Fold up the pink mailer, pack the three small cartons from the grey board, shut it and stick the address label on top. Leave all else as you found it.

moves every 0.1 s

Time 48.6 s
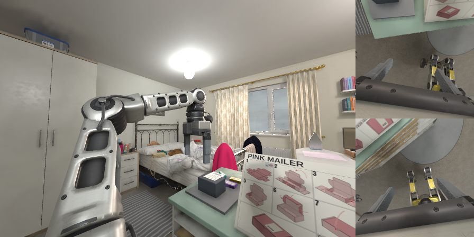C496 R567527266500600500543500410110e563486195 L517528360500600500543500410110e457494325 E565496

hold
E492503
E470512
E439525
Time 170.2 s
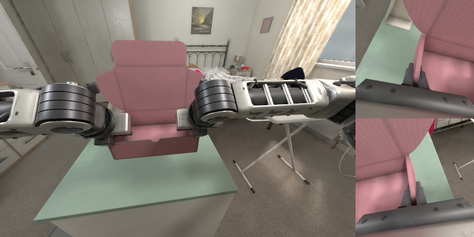C532 R511562335490574566599501514009e588524306 L455562327490575566599501514009e391524273 E492532

hold
L500500501
hold
B500500503
R500501500 B500500508
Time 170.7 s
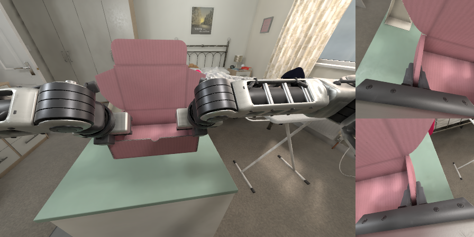C532 R511562335490574567599500514009e588524306 L455561327490575566599501514009e391524273 E492532

B500500515
B500500521
L499500500 B500500527
B500500533
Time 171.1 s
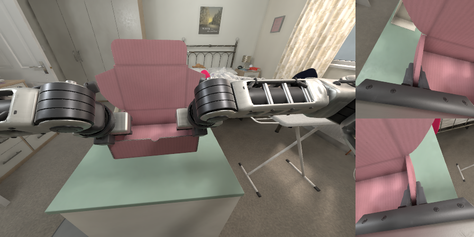C532 R511562335490574567599500514009e588524306 L455562327490575566599501514009e391524273 E492532

B500500539
R499500500 B500500545
B500500550
B500500555
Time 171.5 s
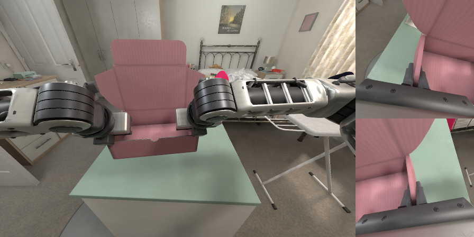C532 R511562335490574567599500514009e588524306 L455562327490575566599501514009e391524273 E492532

B500500559
B500500564
B500500568
L499500500 B500500572
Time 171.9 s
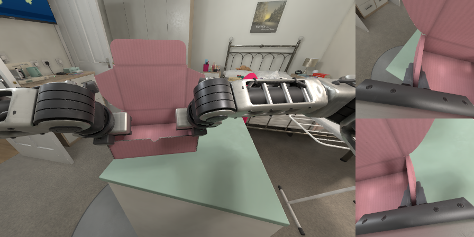C532 R511562335490574567599500514009e588524306 L455562327490575566599501514009e391524273 E492532

B500500575
B500500578
L500499500501499500500 B500500580
B500500582
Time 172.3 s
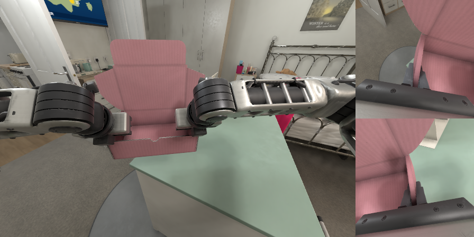C532 R511562335490574567599500514009e588524306 L455562327490575566599500514009e390525273 E492532

B500500584
B500500585
L499500500501499499500 B500500586
R500501499 B500500586
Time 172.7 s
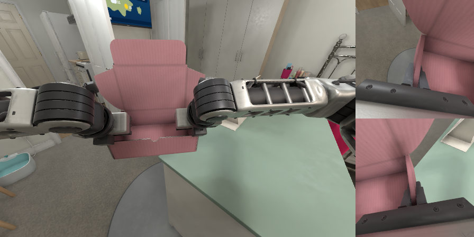C532 R511561335490574567599500514009e588524306 L455562327490575566599500514009e390525273 E492532

B500500586
R500501500499499500500 B500500586
B500500585
B500500583
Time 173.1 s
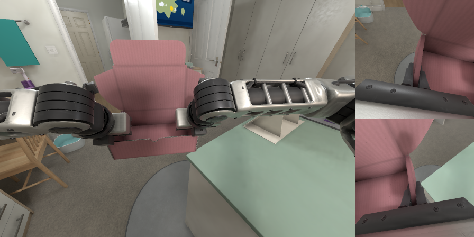C532 R510562336490574567599501515009e588524306 L455562327490575566599500514009e390525273 E492532

B500500581
B500500578
R501500499 B500500575
B500500572
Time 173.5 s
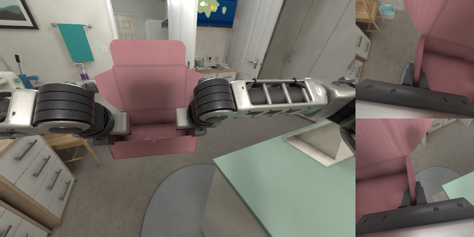C532 R510562336490574567599501515009e588524306 L455562327490575566599500514009e390525273 E492532

B500500569
L500499501 B500500565
B500500561
B500500556
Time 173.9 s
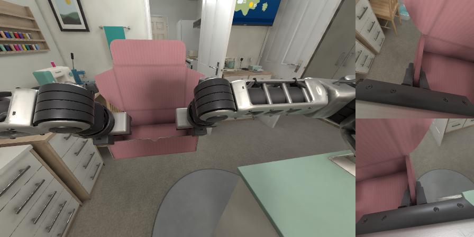C532 R511562336490574567599501514009e588524306 L455562327490575566599500514009e391525273 E492532

L500499500 B500500551
B500500545
R501501499499500499500 B500500540
B500500535
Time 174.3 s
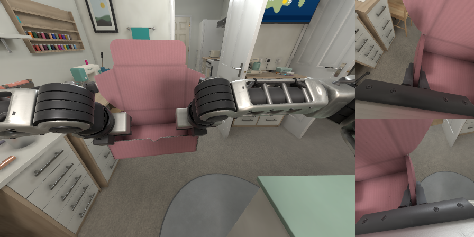C532 R511562335490574567599501514009e588524306 L455562327490575566599500514009e391525273 E492532

L501499501 B500500529
B500500522
B500500516
R501500499 B500500510
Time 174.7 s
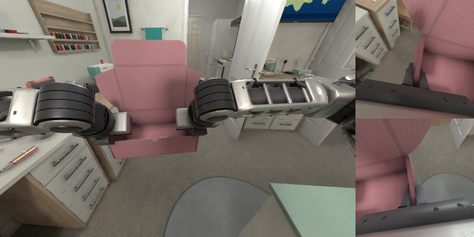C532 R511562335490574567599500514009e588524306 L455562327490575566599500514009e391525273 E492532

hold
B505500501
B515500500
B526500500
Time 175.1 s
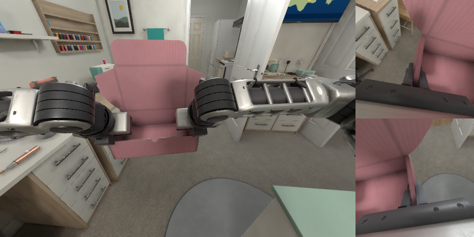C532 R511561335490574567599500514009e588524307 L455561327491574566599500514009e391525274 E492532

B536500500
B545500500
B553500500
B559500500
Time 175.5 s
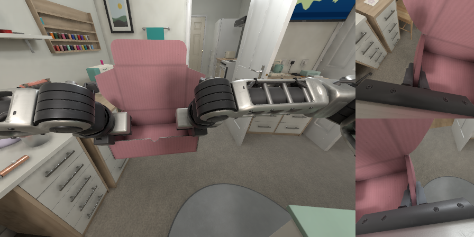C532 R511561335490574567599500514009e588524306 L455562327491575566599500514009e391525273 E492532

B564500500
B567500500
B568500500
B567500500
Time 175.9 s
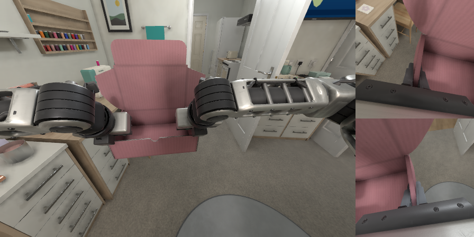C532 R511562335490574567599500514009e588524306 L455562327491575566599500514009e391525273 E492532

B565500500
B562500500
B556500500
B549500499
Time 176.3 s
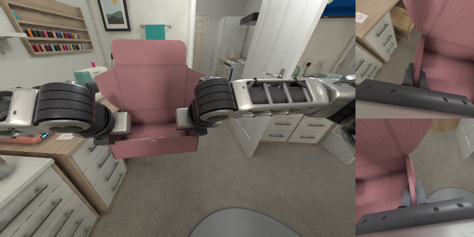C532 R511562335490574566599500514009e588524306 L455562327491575566599500514009e391524273 E492532

B541500499
B532500500
L500499500 B522500501
B511500500
